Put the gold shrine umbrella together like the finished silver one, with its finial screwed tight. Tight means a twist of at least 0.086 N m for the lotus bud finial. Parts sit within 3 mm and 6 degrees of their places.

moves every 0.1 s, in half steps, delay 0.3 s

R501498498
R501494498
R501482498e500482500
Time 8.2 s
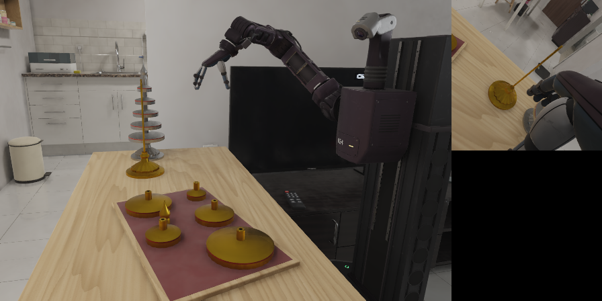C516 R492526522500600500403500478080t513490603i518589604m503590605r489590602l476588586e554491582

R503464499e501464503
R504448497e500450500
R504440497e501450498
R501444498e501452498
R501452498e500454500
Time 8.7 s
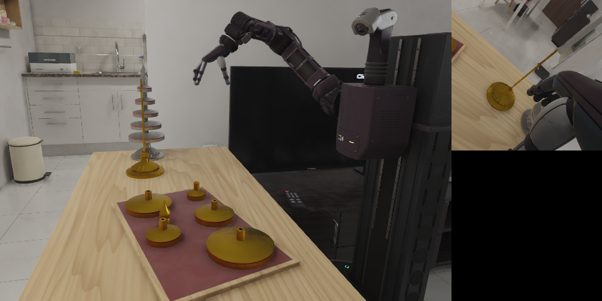C516 R492522522500600500403500478080t513490603i518589604m503590605r489590602l476588586e554488582

R501454498e499454502
R503458499e499454502
R503468499e498460504
hold
hold
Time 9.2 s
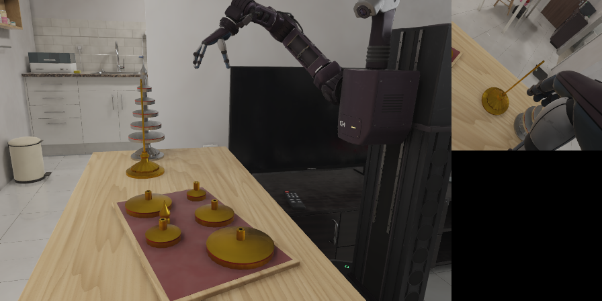C516 R492509522500600500403500478080t513490603i518589604m503590605r489590602l476588586e554476582

hold
hold
hold
B502501502
B512505511
R500500496 B526512524
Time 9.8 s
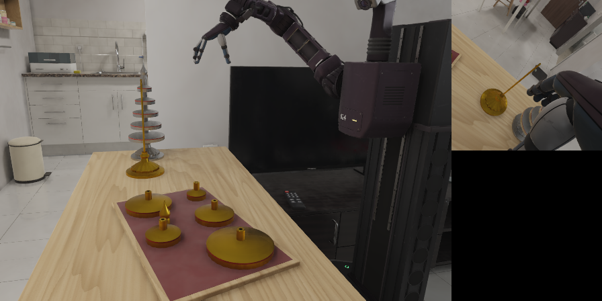C516 R492506522500600500403500478080t513490603i518589604m503590605r489590602l476588586e554471582

B539519536
B547524543
B548524544
B542521539
B532515530
